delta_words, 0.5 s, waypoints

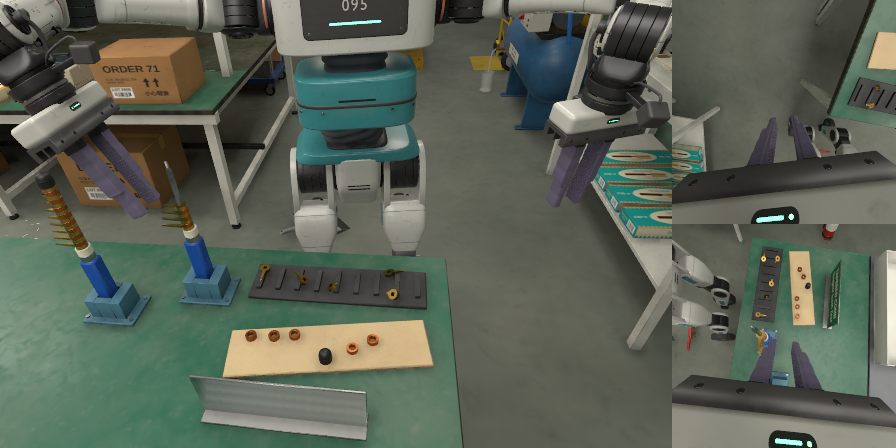R -309 343 515, 40 92 -6, -16 1 -99, 28. L 350 413 574, -2 99 10, -98 0 -22, 26. Base. Camera 590, -4 62 79, 100 6 0

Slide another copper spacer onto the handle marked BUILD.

R right 85 down 18 near 78 cw 8 L right 0 tipaway 0 B500500500
